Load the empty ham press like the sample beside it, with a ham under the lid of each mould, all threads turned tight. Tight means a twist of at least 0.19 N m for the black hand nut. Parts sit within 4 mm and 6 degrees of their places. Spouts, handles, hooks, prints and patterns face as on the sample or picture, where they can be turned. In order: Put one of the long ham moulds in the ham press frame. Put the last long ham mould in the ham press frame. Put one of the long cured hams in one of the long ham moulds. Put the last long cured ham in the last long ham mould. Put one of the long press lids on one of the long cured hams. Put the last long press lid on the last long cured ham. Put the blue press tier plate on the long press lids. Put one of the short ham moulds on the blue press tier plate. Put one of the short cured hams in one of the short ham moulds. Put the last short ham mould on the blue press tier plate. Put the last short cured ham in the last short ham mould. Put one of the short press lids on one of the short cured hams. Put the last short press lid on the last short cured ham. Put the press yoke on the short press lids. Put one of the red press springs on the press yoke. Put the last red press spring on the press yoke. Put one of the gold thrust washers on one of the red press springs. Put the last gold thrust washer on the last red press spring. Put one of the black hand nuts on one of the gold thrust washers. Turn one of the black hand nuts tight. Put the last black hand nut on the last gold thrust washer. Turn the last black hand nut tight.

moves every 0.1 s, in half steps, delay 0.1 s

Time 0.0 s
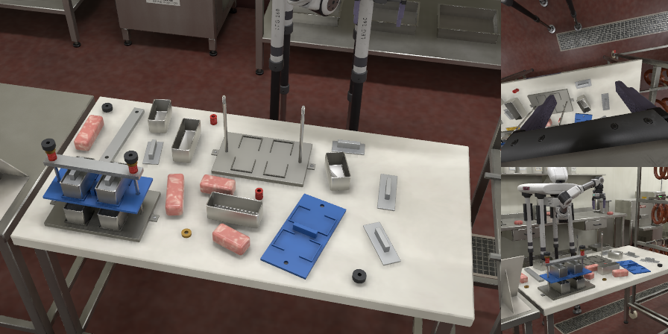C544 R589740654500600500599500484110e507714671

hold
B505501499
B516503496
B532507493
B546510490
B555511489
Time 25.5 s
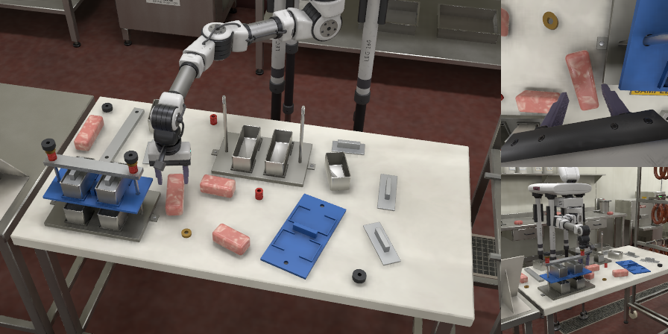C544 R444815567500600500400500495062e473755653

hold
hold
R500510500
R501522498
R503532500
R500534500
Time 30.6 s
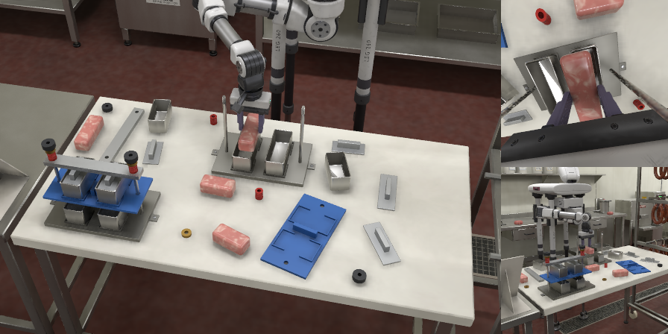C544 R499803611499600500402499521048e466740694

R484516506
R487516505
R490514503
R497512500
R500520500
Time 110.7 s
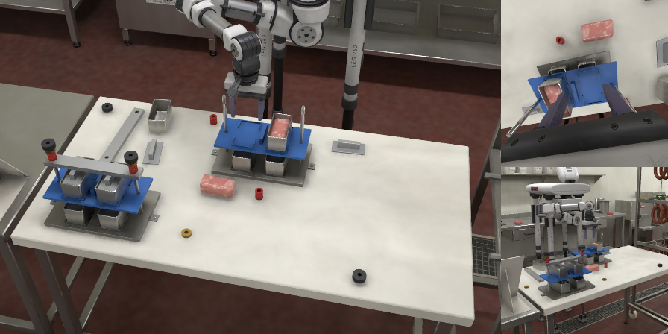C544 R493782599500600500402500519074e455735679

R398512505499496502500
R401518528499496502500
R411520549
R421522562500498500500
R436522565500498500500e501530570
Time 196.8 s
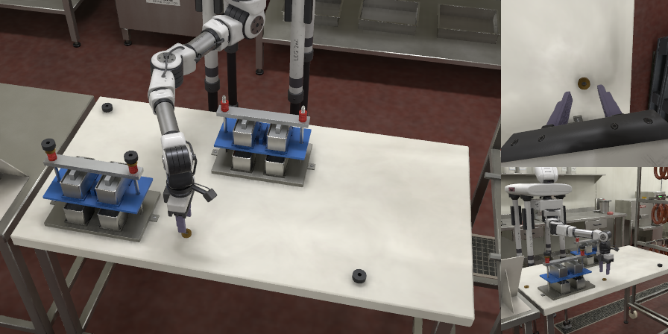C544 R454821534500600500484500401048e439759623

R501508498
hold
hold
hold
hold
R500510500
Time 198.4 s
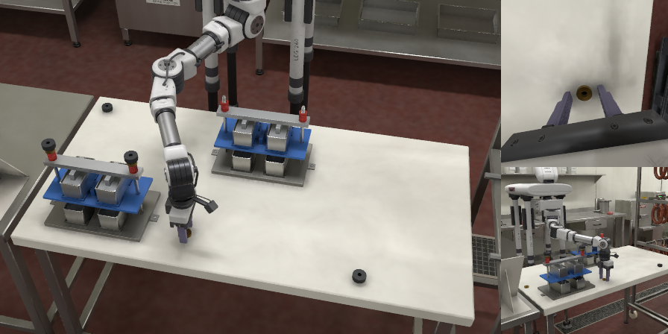C544 R455831534500600500483500401048e439764623

R500500500500500500500
hold
hold
hold
hold
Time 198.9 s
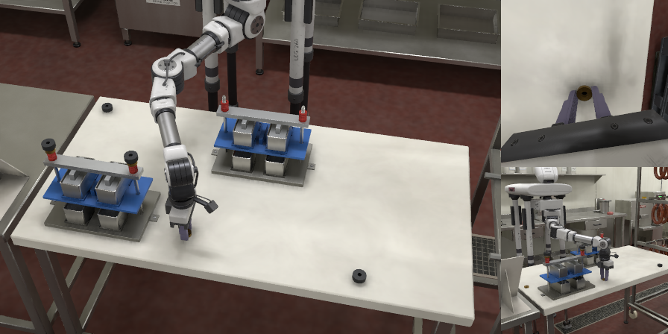C544 R455831534500600500484500401027e439765623

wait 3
R502486501
R501468506
R506444519
R510426537
R516418556
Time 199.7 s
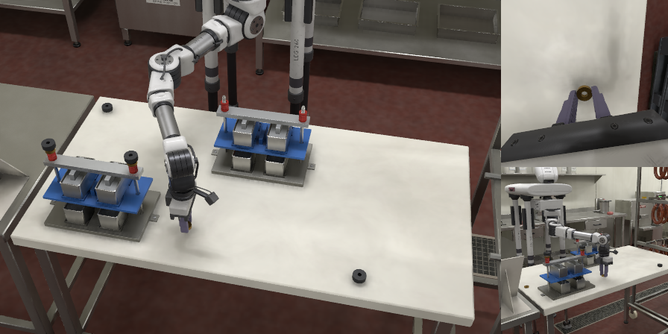C544 R455823537500600500484500401027e437761624

R518418567
R521422574501500498500
R523426578
R524430584e461470551
R524432584e464470553
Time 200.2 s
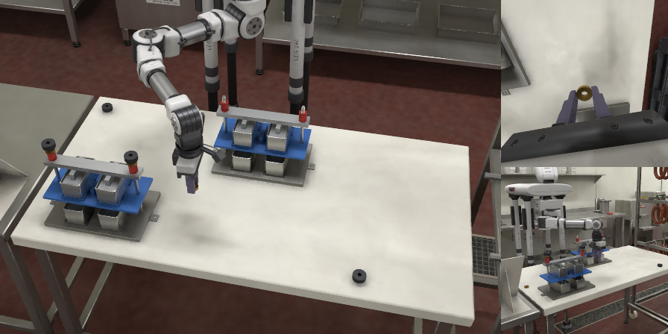C544 R460803555500600499484499401027e425749637

R524432584
R525434585
R524434586
R524436586
R526436587
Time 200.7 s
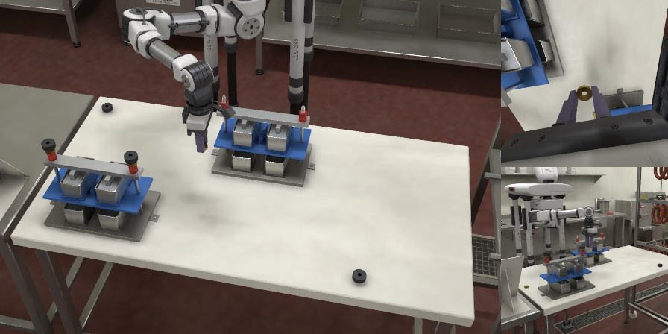C544 R466786577499600499484499401027e417740651

R526436587
R525436589
R526440590502500497500
R526444590
R526450587
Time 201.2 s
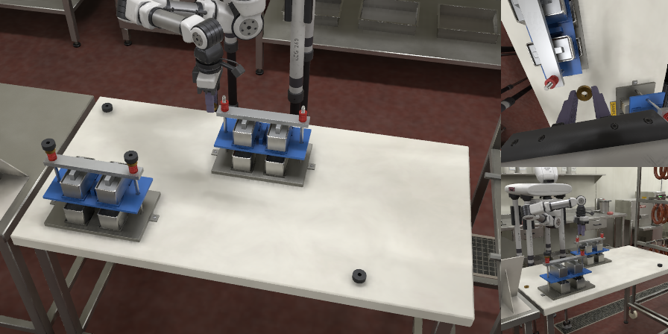C544 R472772598500600499484499401027e413732664

R522468575
R518490557
R511510533
R505520513
R500520503
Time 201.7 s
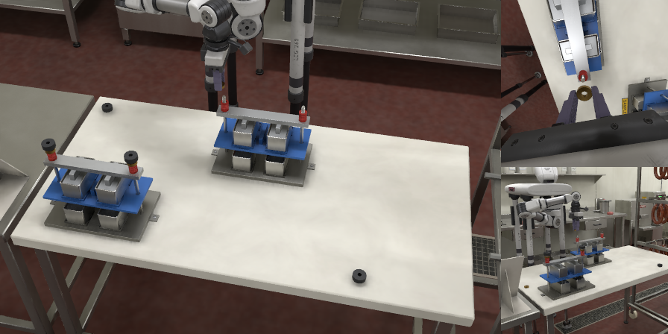C544 R477767615500600500484500401027e411729674

R500514500
hold
R501504498
hold
R500502500
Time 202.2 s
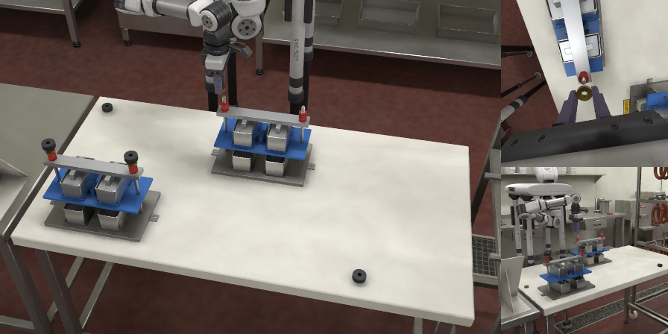C544 R477769615500600500484500401027e411730674

hold
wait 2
R504506498
R508514499499500502500
R511518498
R511518498
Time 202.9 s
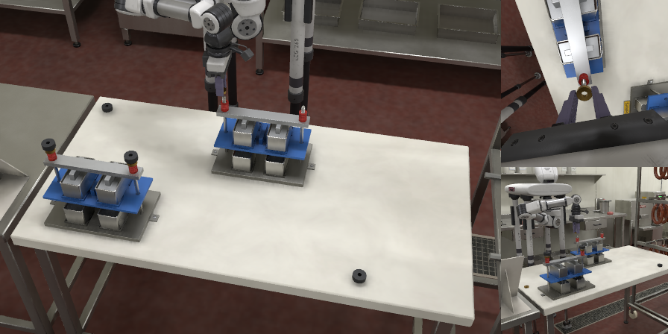C544 R478772615500600500484500401027e411731673

R508514499
R503510500
R500510500
R500512500
R500510500
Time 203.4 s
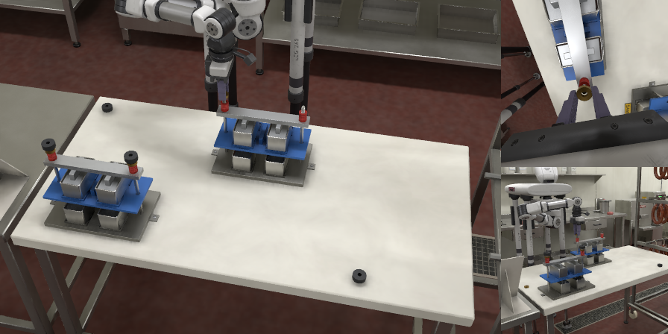C544 R479775615500600500484499401027e411732672

R500506500
hold
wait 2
R500502500
R500506500
R500514500
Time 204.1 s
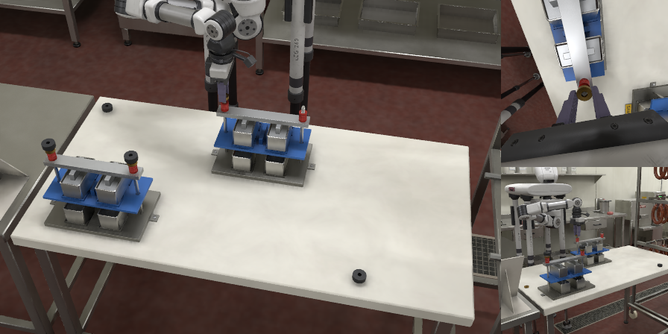C544 R479776615500600499484499401027e410732672

R500520500
R500518500
R500510500
hold
hold
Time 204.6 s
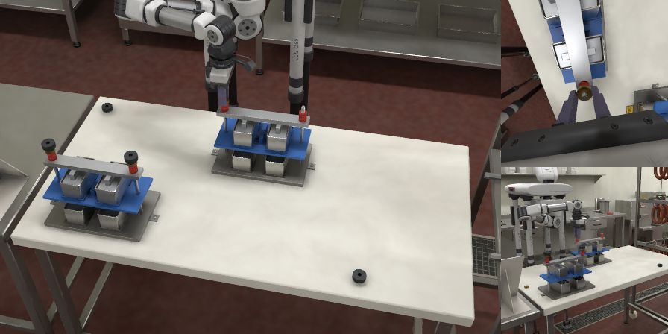C544 R479780615500600499484499401027e410734672

R500502500500500500512
hold
hold
hold
hold
hold
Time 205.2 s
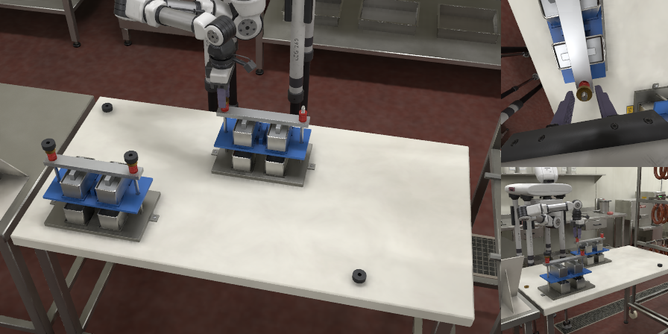C544 R479780615500600499484499401039e410734672

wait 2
R500486500
R498468499
R491444499
R481432499500500503500
R456440496
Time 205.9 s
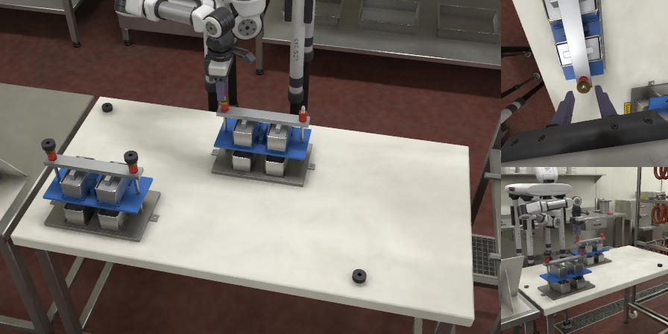C544 R478772615499600499484499401039e411732672

R430460494500500503509
R407488492502500504500e485512548
R393508492e490498562
R391522491501500506500e490502562
R391528491e489516549
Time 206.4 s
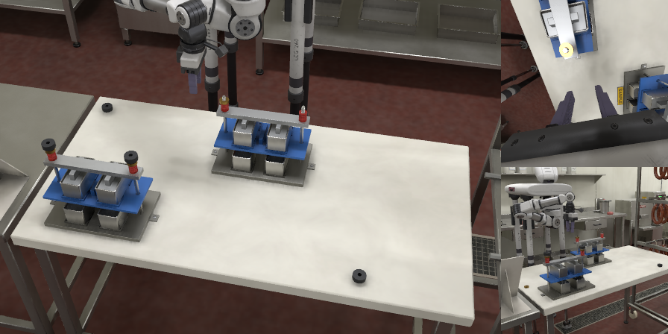C544 R457766613497600501484500401046e409731682

R395536491501500506500e493512544
R395540491e499498543
R397542493501500506500
R397544493499500504500
R398548491499500504500
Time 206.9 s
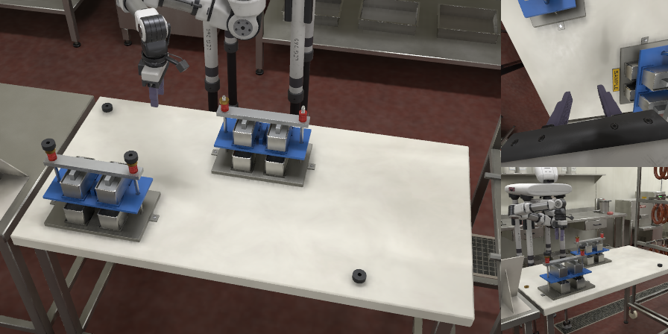C544 R430776611493600501484500401048e407733694

R398548491501500506500
R401548491501500506500
R401548491501500506500
R400550492501500506500
R401550491499500504500
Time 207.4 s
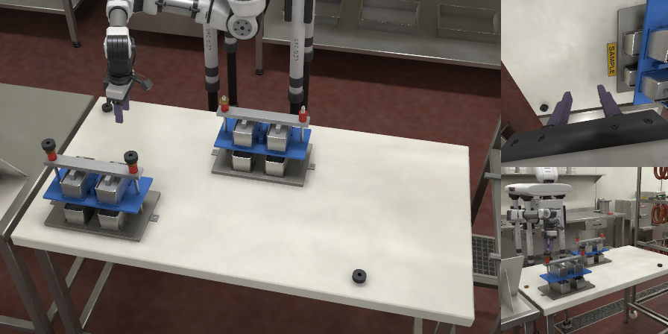C544 R403788608490599502484500401048e405741696

R403550492499500504500
R404552490501500506500
R404554490501500506500
R405556488499500504500
R405558491499500504500
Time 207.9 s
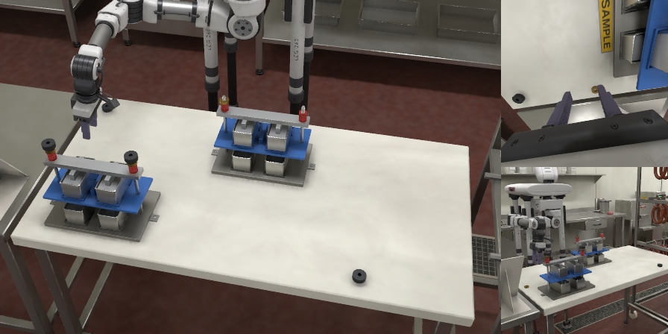C544 R378802606486599503484501401048e404748693

R411560490501500506500
R425562491501500506500
R444562492499500504500
R469550495
R491536496
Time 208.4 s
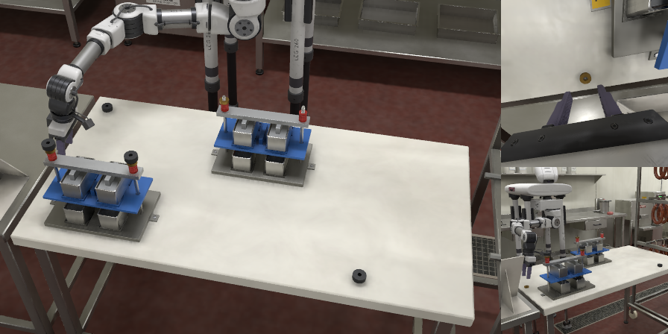C544 R358818604484599503483501401048e403756686

R500522497
R501512498499500502500
R501506498
hold
R501502498
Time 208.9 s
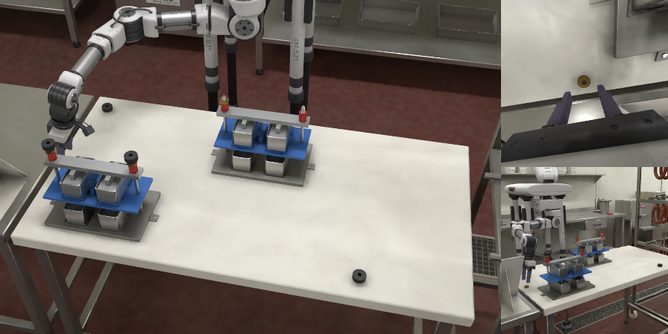C544 R358822604483598503484500401048e403759685

hold
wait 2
R500510500
R500522500
R501532498
R501532498498500499500
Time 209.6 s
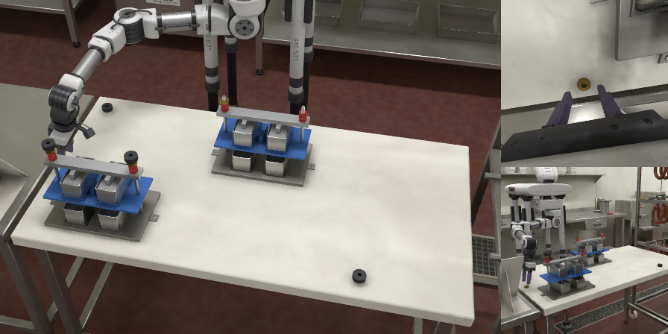C544 R358825604483598503484500401048e403760685

R501528498
R500520500
R500512500
R500506500
hold
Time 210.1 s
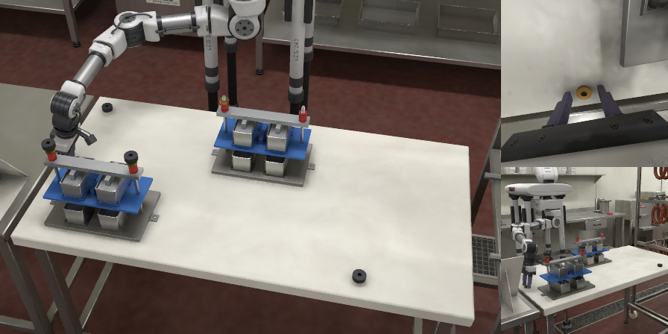C544 R358831603483599502483499401048e403763685

hold
R500500500500500500468
hold
hold
hold
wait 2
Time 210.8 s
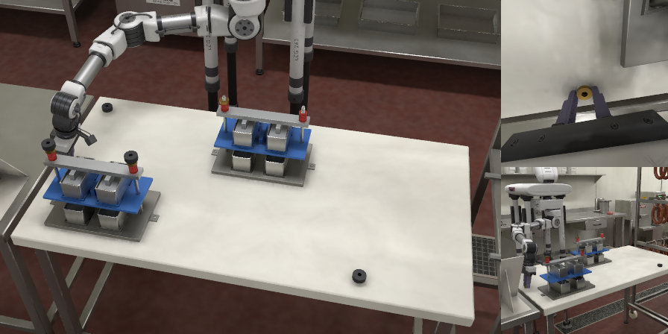C544 R358831603483599502483499401027e403764685

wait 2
R502484501
R507464500
R530440499
R557428499
R580426498e500462527
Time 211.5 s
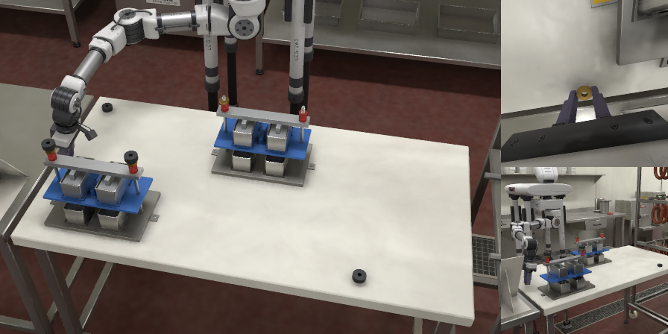C544 R361824603483599502484499401026e403760686

R593434498e501466523
R602442499e502468518
R604444499e502468514
R606450500e503474507
R607450498
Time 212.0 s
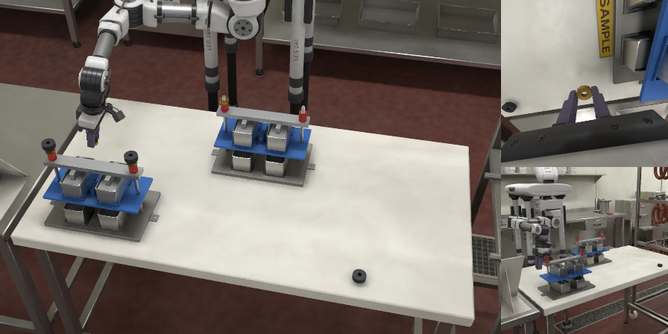C544 R384807604482598502484499401026e403751692

R610452498
R610454498
R612456499
R612458499
R613458497
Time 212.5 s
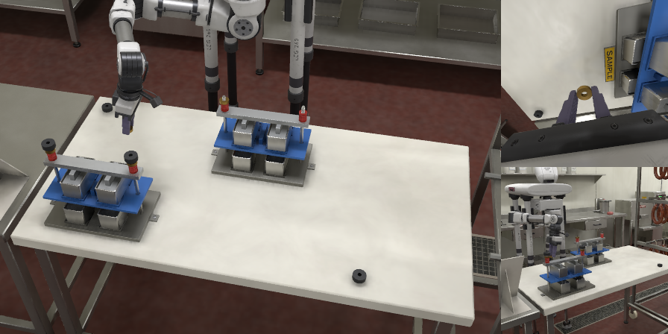C544 R412795604482598502484499401026e405743691

R611458496
R611460496
R612460499
R612462499
R612462499
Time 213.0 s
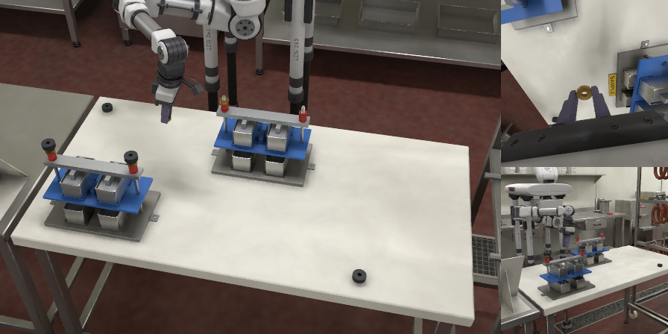C544 R438786603482598502484499401026e408734681

R612462499
R612462499
R612464499
R612464499
R613466497
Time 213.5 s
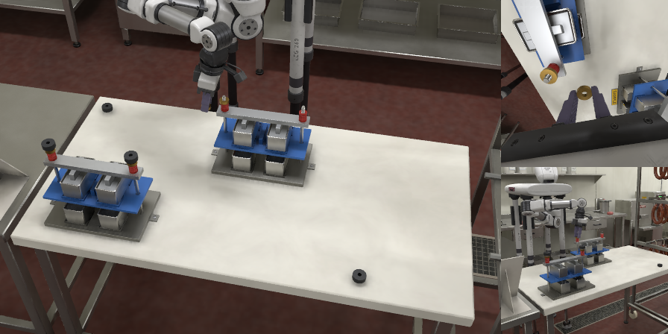C544 R470775604482598502484499401026e416724665

R614466498e552482421
R613468500e555496416
R612470499e563488422
R614472498e574478428
R616474500e579494421
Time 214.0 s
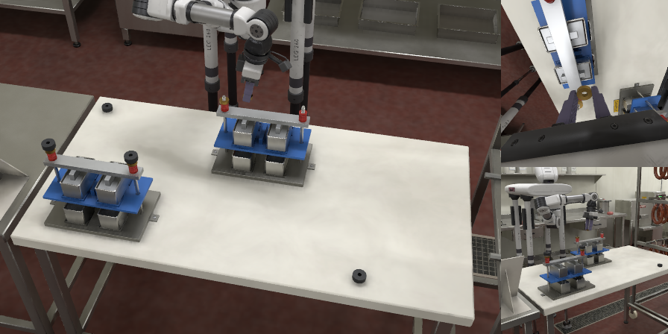C544 R499766604482598502484500401026e431719645

R616480500e584498425
R612488499
R599504500e577498447
R579518500e561528445
R544530500e534536460
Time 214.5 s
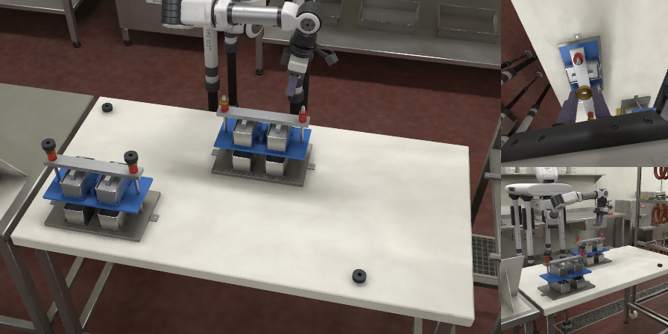C544 R528762604482598502484500401026e453716628

R516532499
R502522501
R500512500
R500508500
R500506500
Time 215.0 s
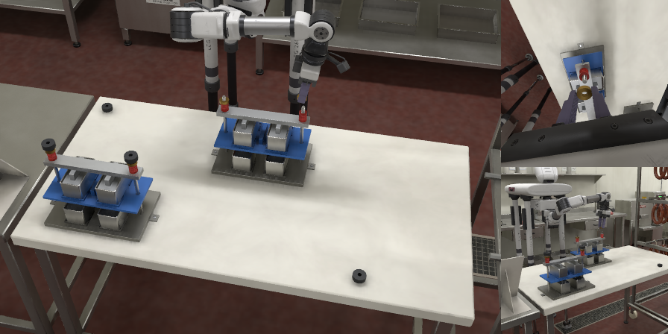C544 R534768604483599502484500401026e457722622

R500504500
hold
hold
hold
R501506498
R503512495
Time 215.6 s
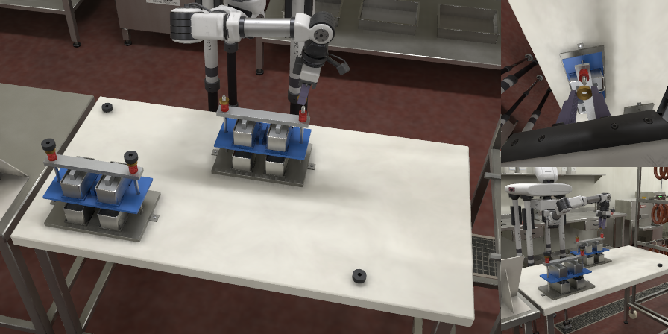C544 R534769604483599502484500401026e457722622

R506518495
R505518496
R504514498
R501510498
R500510500
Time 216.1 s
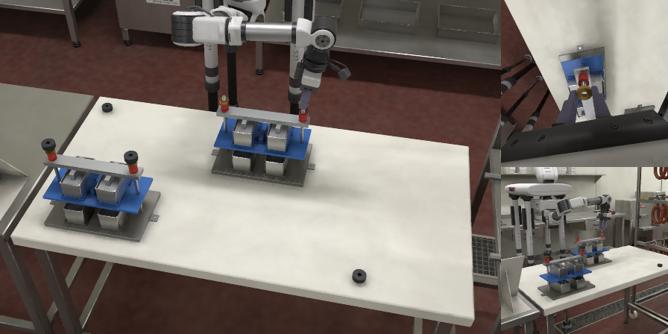C544 R535773603483599502484500401026e457724621

R500512500
R500510500
R500506500
hold
hold
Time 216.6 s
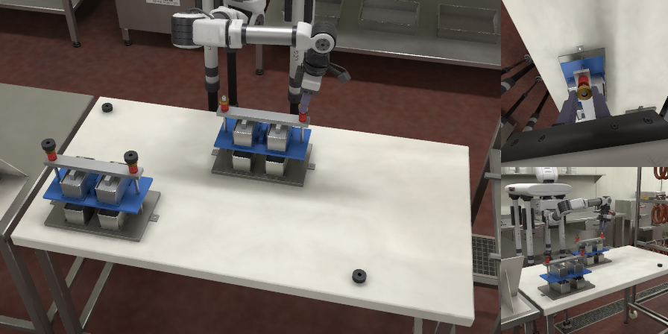C544 R535776603483598502484500401026e457725621

R500500500
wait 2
R500502500
R500506500
R500514500
R500520500
R500518500
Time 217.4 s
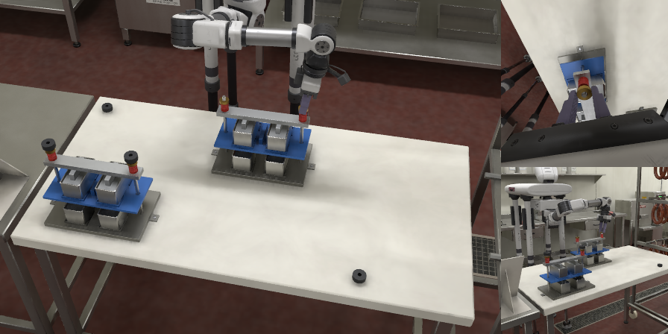C544 R535778603483599502484500401026e457725620

R500510500
R500504500
hold
hold
R500500500
hold
hold
hold
R500500500500500500512
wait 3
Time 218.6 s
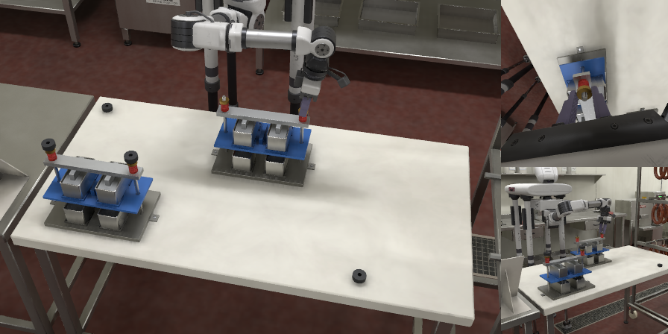C544 R535779603483599502484499401026e457726620

hold
hold
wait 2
R500490500
R500474500500498500500
R500448497
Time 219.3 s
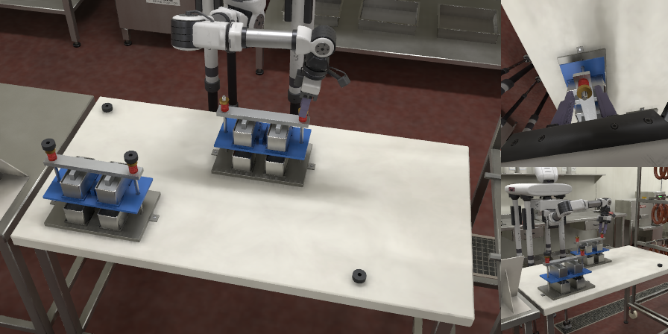C544 R535779603483599502484500401038e457726620

R497430490500496497500
R491428469501494496500
R484442447501494496517
R479468423501494496500
R475490411498492496500
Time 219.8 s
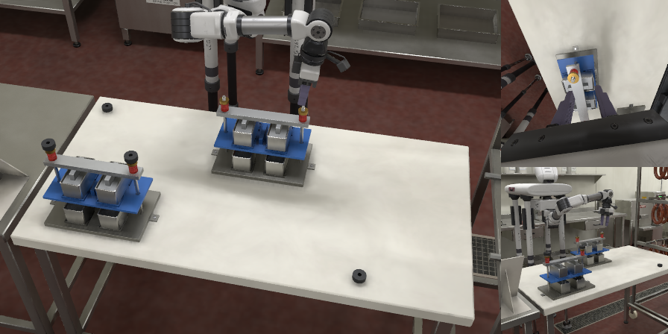C544 R533762595486599502488500401038e457722622

R473510404498492496500
R473520404499492494500
R474526413499492494500
R478526428498492496500
R486520451
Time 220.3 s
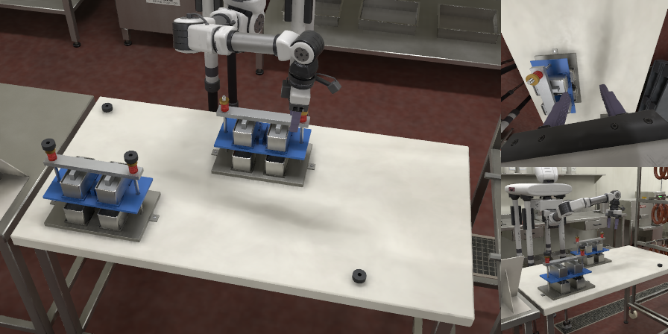C544 R526765571490600501495501400055e458727619

R492514470498498499500
R496506485
hold
R500500500
hold
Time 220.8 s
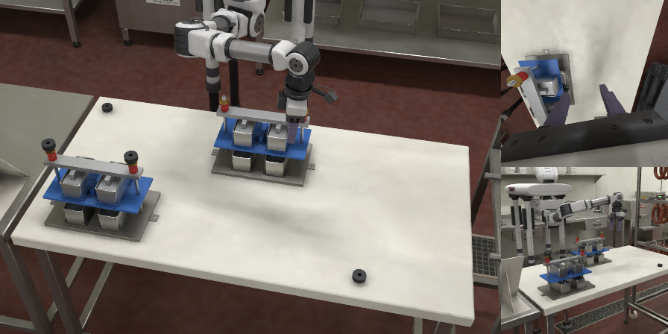C544 R525768566491600500497500400055e459730618

hold
B501503500
B503509500
B505515500
B507521500
B509527500
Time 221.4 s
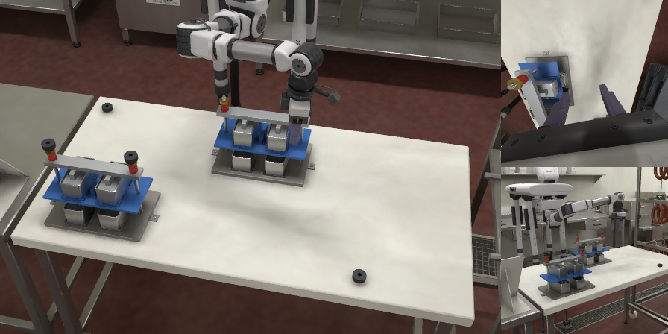C544 R527768564491600500497500400055e462730616

B510532500
B512536500
B513539500
B514542500
B514543500
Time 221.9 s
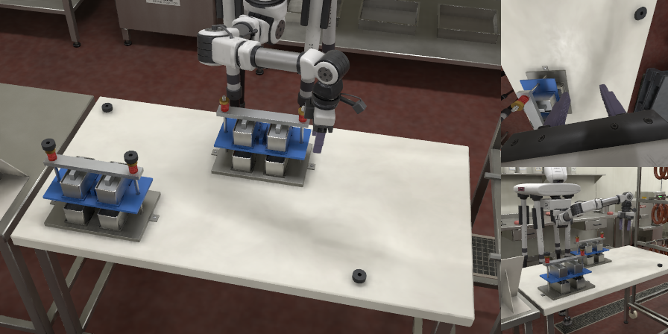C544 R541768556491600500497500400055e477730607

B514543500
B514543500
B514541499
B513539499
B511535500
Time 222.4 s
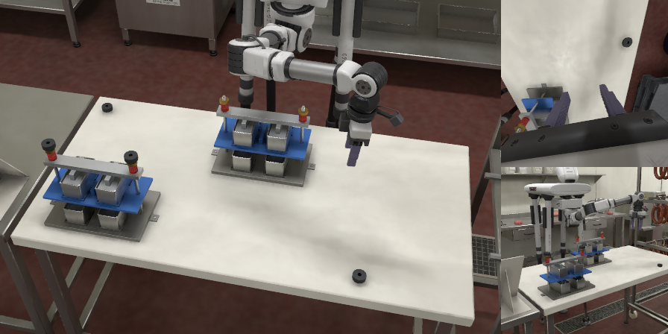C544 R561768544491600500497500400055e497730595

B510531500
B509526500
B507521500
B505515500
B503509500
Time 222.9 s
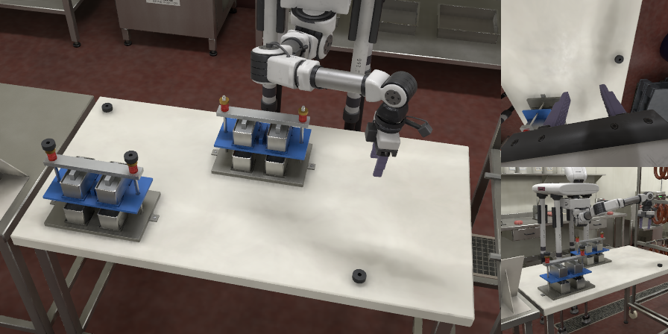C544 R576768535491600500497500400055e511730587

hold
hold
hold
hold
hold
